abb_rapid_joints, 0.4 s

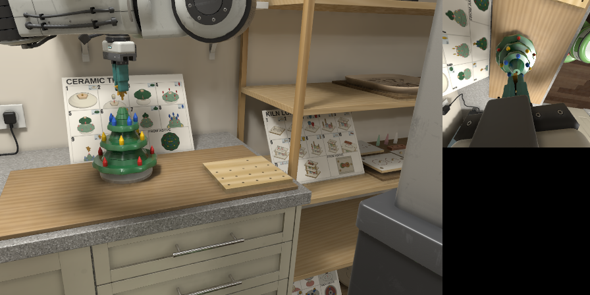R joints -49 85 82 92 -86 -98 35, 824 10 275, 0 -1 -100, -98 -21 0, 8. Torso joints 589. Base. Camera -157 291 450, 80 -50 -34, -52 -85 2
MoveAbsJ [-48.6,85.5,82.1,92.0,-86.0,-97.9,35.0], vmax, fine, tool0;
g_MoveTo 7.6;
Set_torso [589.3];
Set_base [0.0,0.0,0.0];

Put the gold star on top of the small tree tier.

MoveAbsJ [-49.0,84.8,82.6,92.2,-85.3,-97.4,35.2], vmax, fine, tool0;
g_MoveTo 4.8;
Set_base [0.2,0.1,0.0];
